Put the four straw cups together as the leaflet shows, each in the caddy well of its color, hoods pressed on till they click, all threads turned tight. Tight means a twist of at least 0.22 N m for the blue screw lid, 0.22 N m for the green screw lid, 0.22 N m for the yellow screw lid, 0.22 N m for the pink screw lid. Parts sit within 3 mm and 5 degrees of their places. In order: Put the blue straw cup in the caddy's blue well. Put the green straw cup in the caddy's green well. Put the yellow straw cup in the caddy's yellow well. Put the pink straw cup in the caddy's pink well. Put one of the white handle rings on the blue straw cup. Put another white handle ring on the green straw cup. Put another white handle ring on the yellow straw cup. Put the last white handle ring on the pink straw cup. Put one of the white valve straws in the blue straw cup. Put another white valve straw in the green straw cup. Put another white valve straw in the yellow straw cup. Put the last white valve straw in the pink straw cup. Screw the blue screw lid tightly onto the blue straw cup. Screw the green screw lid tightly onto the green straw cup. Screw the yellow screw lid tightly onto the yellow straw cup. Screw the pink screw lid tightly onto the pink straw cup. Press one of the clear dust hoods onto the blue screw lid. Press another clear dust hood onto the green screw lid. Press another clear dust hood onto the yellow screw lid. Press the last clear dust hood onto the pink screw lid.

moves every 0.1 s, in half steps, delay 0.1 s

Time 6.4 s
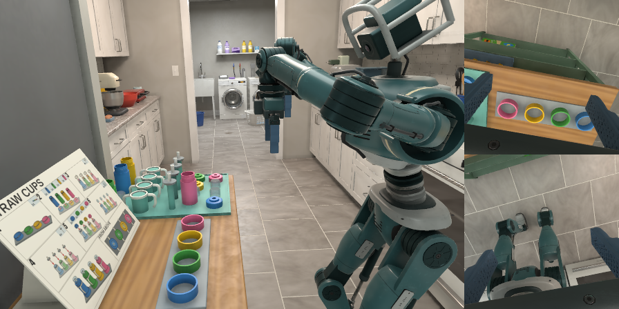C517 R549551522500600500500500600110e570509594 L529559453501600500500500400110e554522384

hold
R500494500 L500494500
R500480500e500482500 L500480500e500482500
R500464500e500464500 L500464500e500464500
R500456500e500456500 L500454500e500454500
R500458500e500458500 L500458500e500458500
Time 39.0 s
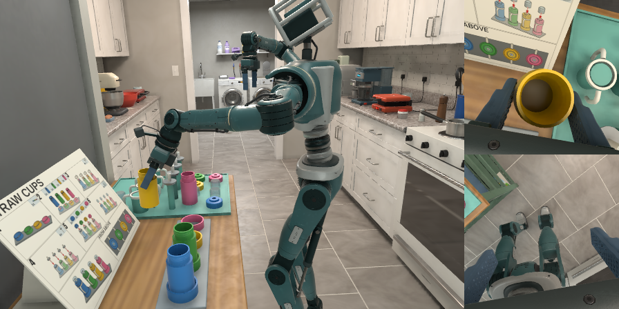C517 R525539627499600500539500592110e573498685 L438592473449586499497499600058e529536439

L583510421
L583510427e605512501
L584514431e604510508
L583520435e598504514
L568528449e576500515
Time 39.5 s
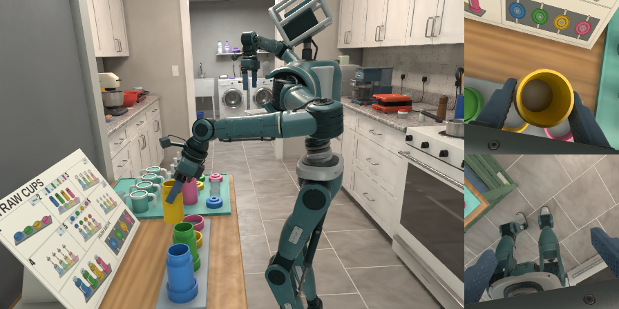C517 R525540627499600500539500592110e573498685 L460595453449586499497499600058e558539437

L549532464e550504513
L526524480e523502507
Le506502503
hold
hold
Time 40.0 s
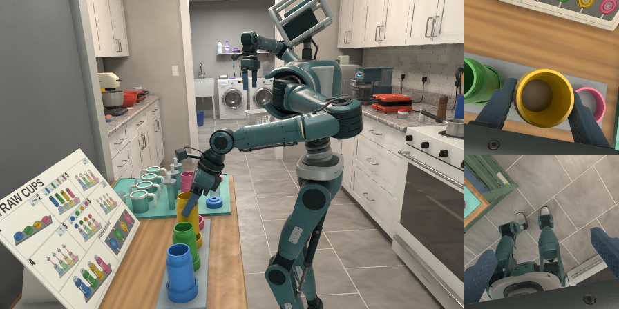C517 R525539627499600500539500592110e573498685 L469600446449586499497499600058e571539440

hold
L500508500
L500516500
L500524500
L499528501
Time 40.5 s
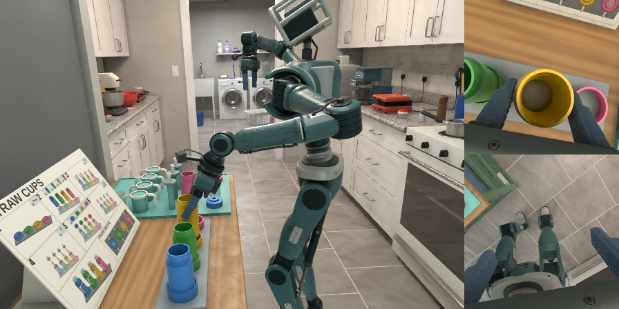C517 R525540627499600500539500592110e573498685 L469602446449586499497499600058e570540439

L500530500
L500528500
L500522500
L500516500
Le499510501
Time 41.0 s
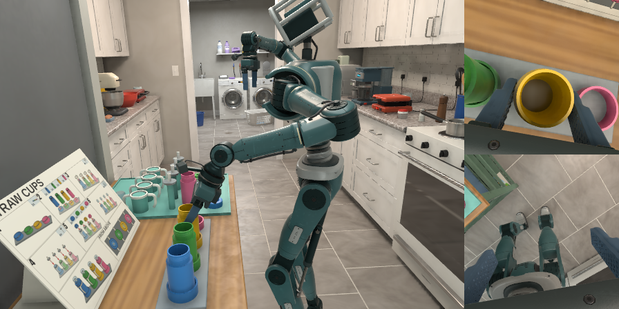C517 R525539627499600500539500592110e573498685 L469609446449586499497499600058e569540439

hold
hold
hold
hold
L500502500499500499515
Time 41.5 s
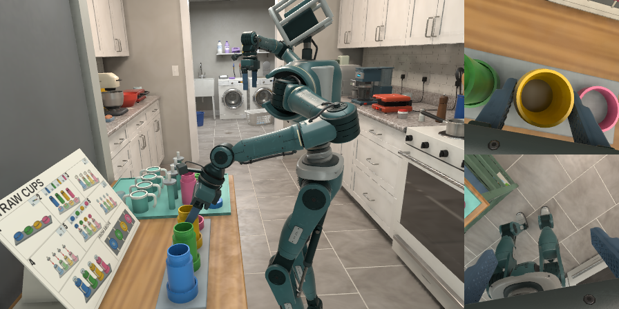C517 R525540627499600500539500592110e573498685 L468610446449586499497499600058e569542439

hold
hold
hold
hold
hold
